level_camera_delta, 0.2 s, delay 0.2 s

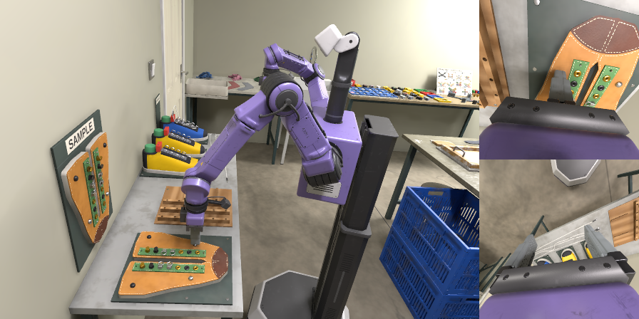R 154 389 1341, 0 100 0, -25 0 -97, 94. L -85 669 745, 0 100 0, 3 0 -100, 0. Base. Camera 707, 4 45 89, 100 -8 0

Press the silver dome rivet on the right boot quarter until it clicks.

R500500500 L500514500500500500501
